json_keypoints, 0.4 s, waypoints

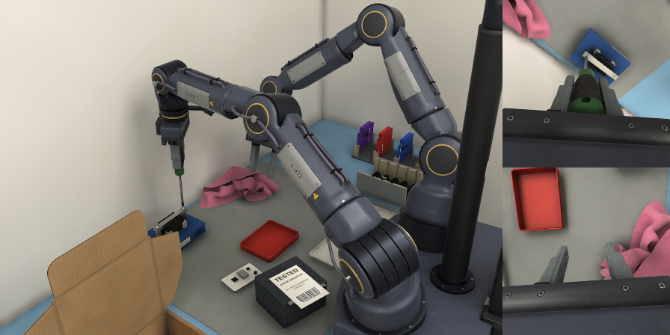R 530 -145 134, 3 34 -94, 100 -8 0, 50. L 657 38 226, 5 0 -100, -46 89 -3, 32. Base. Camera -202 952 939, 49 -70 -52, -83 -55 -5
{"right": {"points": [526.4, -185.6, 246.6, 494.8, -141.8, 133.9, 564.6, -147.4, 133.9]}, "left": {"points": [651.3, 38.3, 345.7, 645.0, 60.8, 225.2, 669.2, 14.7, 226.5]}, "base": [0.0, 0.0, 0.000]}

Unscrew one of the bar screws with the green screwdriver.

{"right": {"points": [526.3, -185.6, 246.6, 494.7, -141.9, 133.9, 564.5, -147.4, 133.9]}, "left": {"points": [650.4, 39.0, 345.7, 660.0, 47.5, 226.0, 651.7, 29.2, 225.7]}, "base": [-0.2, -0.2, 0.000]}
